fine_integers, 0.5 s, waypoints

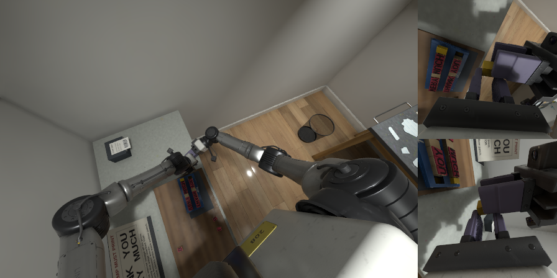R 432 -92 163, 0 96 -28, -2 28 96, 23. L 391 -76 169, 0 -29 -96, 0 -96 29, 23. Base. Head -40 69. Camera 203 -36 966, 28 -23 -93, -64 -77 0
43170,-9207,16271,-169,25071,18707,2304,39062,-7620,16871,28483,-29,-54,2274,0,0,0,-6939,11986

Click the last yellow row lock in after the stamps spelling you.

43168,-9197,16269,-160,25072,18709,0,39064,-7626,16881,28484,-30,-53,3974,7,0,2,-6935,11986
